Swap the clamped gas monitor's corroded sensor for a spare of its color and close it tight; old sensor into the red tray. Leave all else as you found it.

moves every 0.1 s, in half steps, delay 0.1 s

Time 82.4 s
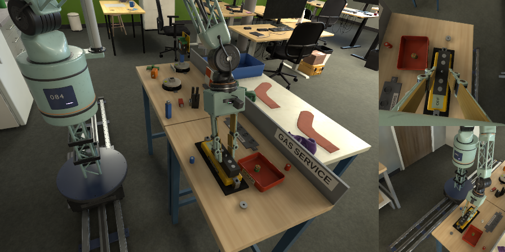C538 R540641388513594468407500463040e464468444

R500510500
R500510500
R499500503
hold
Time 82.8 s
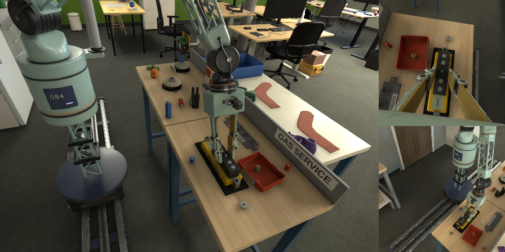C538 R540641388513594467407500463040e464468444

hold
hold
hold
hold
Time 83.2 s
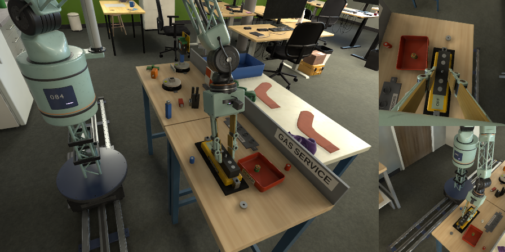C538 R540641388513594467407500463040e464468444

R500500500502500499513
hold
hold
hold
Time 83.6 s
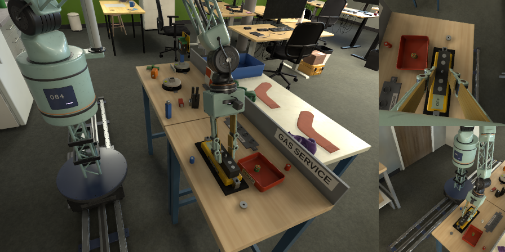C538 R540641388513594468407500462049e464468444

hold
hold
R500492500
R500480500
R500464500
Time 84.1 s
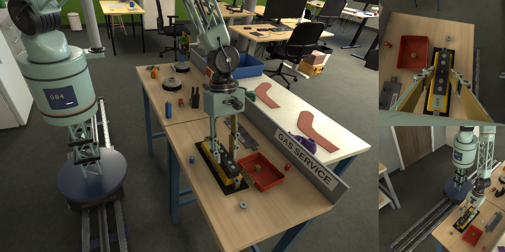C538 R540641388513594468407500462053e464467444

R501454497
R504450485500498500500
R509458463500496500500
R520472438502492499500
